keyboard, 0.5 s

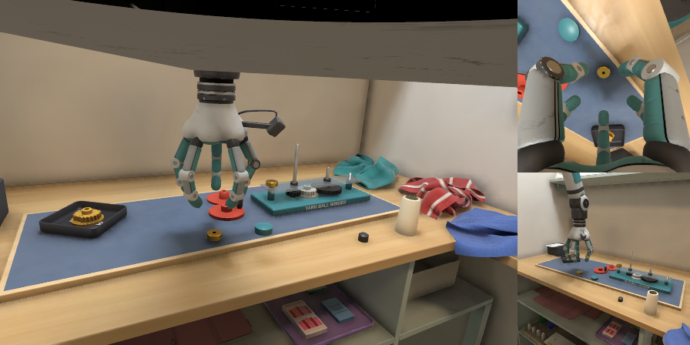R -64 186 526, 0 100 0, -92 0 -39, 75, tips 0 -45 147, 43 -14 147, 27 37 146, -27 37 146, -43 -14 146. Camera 289, 1 27 96, 100 -5 0

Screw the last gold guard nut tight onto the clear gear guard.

> f55 w1 x29 thumb 0 15 0 index -15 4 0 middle -9 -12 0 ring 9 -12 0 little 15 5 0
